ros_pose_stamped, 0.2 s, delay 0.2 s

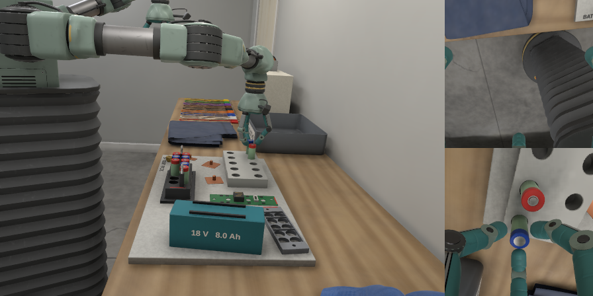R 629 -220 86, 0 0 -100, -77 64 0, 30, tips 0 -23 146, 20 11 146, -20 12 146. L 440 104 330, 0 0 -100, 0 -100 0, 142, tips 0 82 147, 71 -41 147, -71 -41 147. Base. Camera 60 -1074 379, 46 83 -30, 88 -47 6
right_pose: {position: {x: 0.6295, y: -0.2198, z: 0.0859}, orientation: {x: 0.427, y: -0.904, z: 0.001, w: 0.000}}
right_gripper: {position: 0.0301}
right_thumb: {thumb_x: 0.0000, thumb_y: -0.0230, thumb_z: 0.1465}
right_index: {index_x: 0.0200, index_y: 0.0112, index_z: 0.1463}
right_middle: {middle_x: -0.0202, middle_y: 0.0115, middle_z: 0.1465}
left_pose: {position: {x: 0.4403, y: 0.1038, z: 0.3304}, orientation: {x: 1.000, y: 0.000, z: -0.001, w: 0.000}}
left_gripper: {position: 0.1421}
left_thumb: {thumb_x: 0.0000, thumb_y: 0.0820, thumb_z: 0.1466}
left_index: {index_x: 0.0711, index_y: -0.0410, index_z: 0.1465}
left_middle: {middle_x: -0.0711, middle_y: -0.0410, middle_z: 0.1465}
base: {forward: 0.0000, left: 0.0000, turn_left: 0.000}

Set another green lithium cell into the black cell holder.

right_pose: {position: {x: 0.6295, y: -0.2199, z: 0.0860}, orientation: {x: 0.427, y: -0.904, z: 0.001, w: 0.000}}
right_gripper: {position: 0.0186}
right_thumb: {thumb_x: 0.0000, thumb_y: -0.0162, thumb_z: 0.1465}
right_index: {index_x: 0.0145, index_y: 0.0084, index_z: 0.1464}
right_middle: {middle_x: -0.0147, middle_y: 0.0088, middle_z: 0.1465}
left_pose: {position: {x: 0.4402, y: 0.1039, z: 0.3305}, orientation: {x: 1.000, y: 0.000, z: -0.001, w: 0.000}}
base: {forward: 0.0000, left: 0.0001, turn_left: 0.000}
